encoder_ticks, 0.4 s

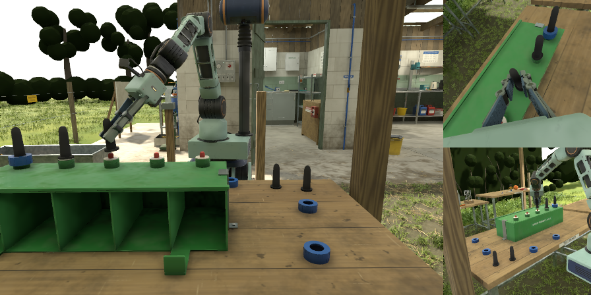R joints 6 21 5 97 -52 36 -105, 664 -146 230, 53 -45 -71, -65 -76 0, 19. Torso joints 249. Base. Camera 1346 255 350, -96 -16 -21, -16 99 -1
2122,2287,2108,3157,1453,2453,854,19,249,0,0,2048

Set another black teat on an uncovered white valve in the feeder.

2119,2290,2105,3160,1447,2449,863,18,249,0,0,2048
